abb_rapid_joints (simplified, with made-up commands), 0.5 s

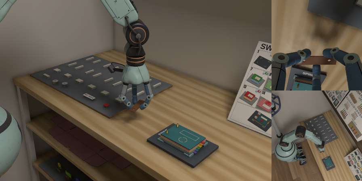R joints 30 30 109 7 33 -25, 392 -240 74, 1 -2 -100, 98 -18 1, 30, tips 0 -22 146, 19 12 146, -21 12 146. Torso joints 272. Base. Camera -264 -878 580, 64 62 -44, 70 -71 2
MoveAbsJ [29.9,30.1,109.5,6.7,32.5,-25.1], v10, fine, tool0;
g_MoveTo 29.7;
Set_thumb [0.0,-22.0,145.9];
Set_index [19.4,11.5,146.0];
Set_middle [-20.9,11.7,146.2];
Set_torso [272.1];
Set_base [0.0,0.0,0.0];

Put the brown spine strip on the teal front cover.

MoveAbsJ [39.6,38.4,93.5,6.0,40.4,-16.7], v300, fine, tool0;
g_MoveTo 25.9;
Set_thumb [0.0,-21.3,145.8];
Set_index [18.1,12.8,145.8];
Set_middle [-17.4,8.9,145.3];
